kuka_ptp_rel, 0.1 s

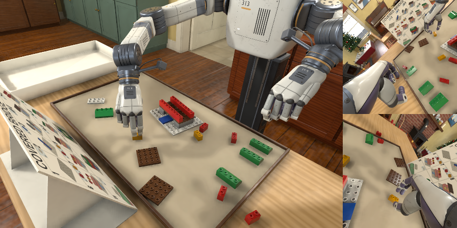R joints 78 15 -83 54 89 -51 -19, 707 -13 54, 0 0 -100, 59 81 0, 27, tips 15 26 124, 23 68 126, 7 68 125, -10 40 66, -21 39 60. L joints 77 75 -68 118 71 -69 35, 521 316 181, 0 0 -100, -98 18 0, 15, tips 17 -26 106, 17 -68 108, 6 -43 74, -10 -40 66, -22 -39 59. Torso joints 653. Base. Camera 1029 460 519, -57 -57 -59, -72 69 3

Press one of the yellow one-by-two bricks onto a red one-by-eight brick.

R: PTP_REL {A1 -0.53, A2 -0.22, A3 0.04, A4 -0.46, A5 -0.14, A6 0.38, A7 -0.39}
L: PTP_REL {A1 -0.01, A2 -0.02, A3 -0.01, A4 -0.05, A5 0.00, A6 0.02, A7 -0.03}
